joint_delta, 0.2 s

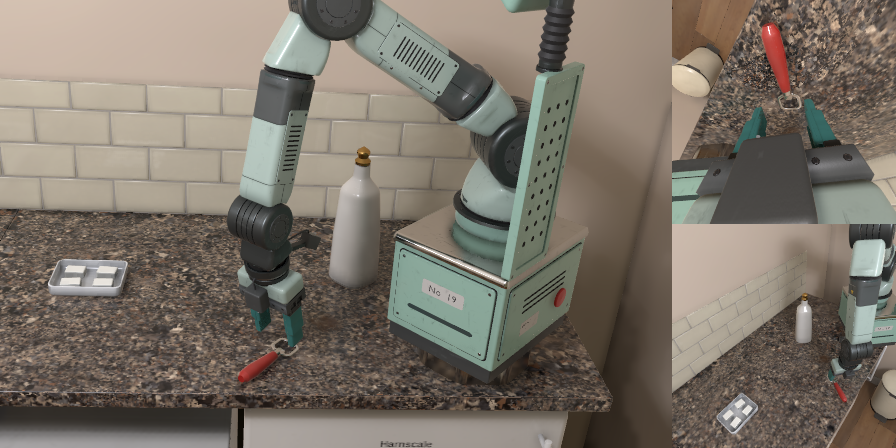R joints -49 50 11 120 -39 28 -1, 212 258 63, 2 -24 -97, 100 10 0, 56. Camera -579 1099 844, 56 -69 -45, -75 -66 7

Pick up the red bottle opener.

R510510515463519530489500
